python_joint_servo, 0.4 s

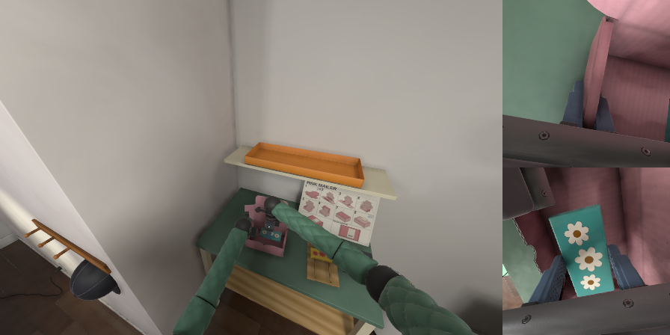R joints 45 20 -59 78 47 -91 -29, 826 -52 90, -1 0 -100, 97 -25 -1, 55. L joints 19 2 -19 81 5 -67 5, 864 66 25, 50 -12 -86, -24 -97 0, 9. Torso joints 925. Base. Camera 155 5 908, 86 6 -51, 7 -100 0
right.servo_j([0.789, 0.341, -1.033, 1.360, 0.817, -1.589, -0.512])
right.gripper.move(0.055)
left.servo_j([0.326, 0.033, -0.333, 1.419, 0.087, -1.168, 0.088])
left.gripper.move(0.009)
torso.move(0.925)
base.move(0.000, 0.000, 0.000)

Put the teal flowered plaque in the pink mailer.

right.servo_j([0.751, 0.308, -1.053, 1.251, 0.779, -1.487, -0.551])
right.gripper.move(0.045)
left.servo_j([0.319, 0.034, -0.332, 1.419, 0.085, -1.145, 0.090])
left.gripper.move(0.000)
